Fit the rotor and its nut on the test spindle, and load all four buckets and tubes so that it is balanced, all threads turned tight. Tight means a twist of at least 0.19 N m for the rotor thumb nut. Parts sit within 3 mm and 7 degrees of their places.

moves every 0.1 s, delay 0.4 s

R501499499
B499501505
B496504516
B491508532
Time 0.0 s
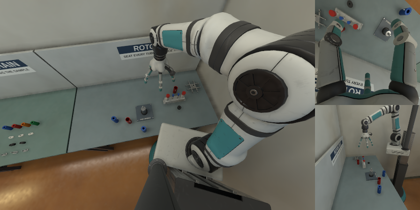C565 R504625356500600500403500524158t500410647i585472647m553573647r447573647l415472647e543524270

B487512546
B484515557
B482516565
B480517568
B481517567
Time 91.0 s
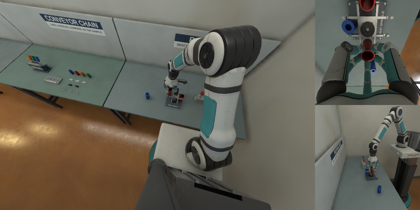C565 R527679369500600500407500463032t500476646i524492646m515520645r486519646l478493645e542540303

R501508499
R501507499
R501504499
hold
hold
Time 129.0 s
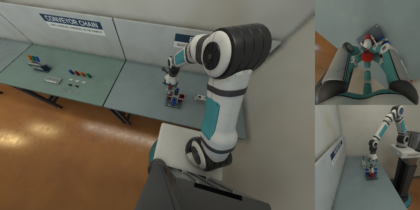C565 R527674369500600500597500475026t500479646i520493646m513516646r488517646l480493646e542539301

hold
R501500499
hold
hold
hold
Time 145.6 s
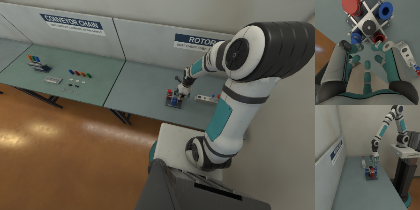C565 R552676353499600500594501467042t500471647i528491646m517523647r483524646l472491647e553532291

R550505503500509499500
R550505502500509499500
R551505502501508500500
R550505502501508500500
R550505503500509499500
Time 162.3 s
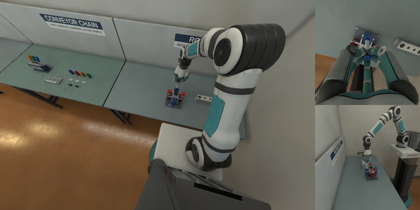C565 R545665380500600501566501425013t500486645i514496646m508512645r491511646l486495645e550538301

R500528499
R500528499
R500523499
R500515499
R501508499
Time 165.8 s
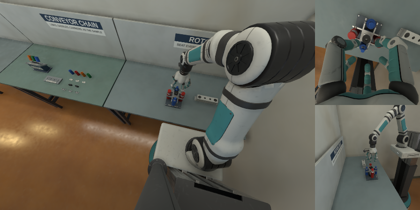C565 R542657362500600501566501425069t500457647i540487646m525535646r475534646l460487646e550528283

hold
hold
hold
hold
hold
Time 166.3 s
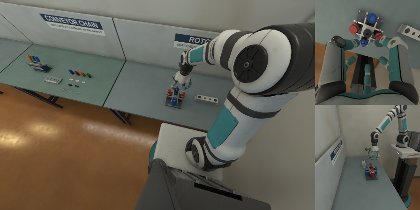C565 R542655359500600501566501425070t500457647i541487646m525535646r475535646l459487646e550527281

hold
hold
hold
hold
hold
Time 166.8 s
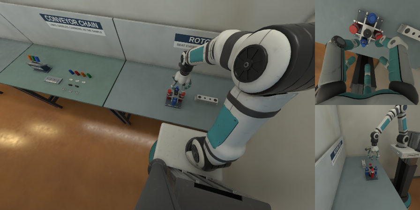C565 R542655359500600501566500425070t500457647i541487646m525535646r475535646l459487646e550527281

hold
hold
hold
hold
hold
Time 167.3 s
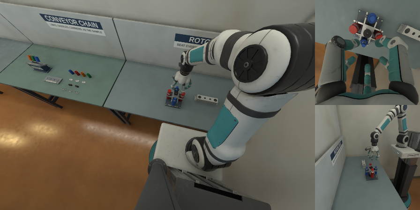C565 R542655359500600501566500425070t500457647i541487646m525535646r475535646l459487646e550527281

done
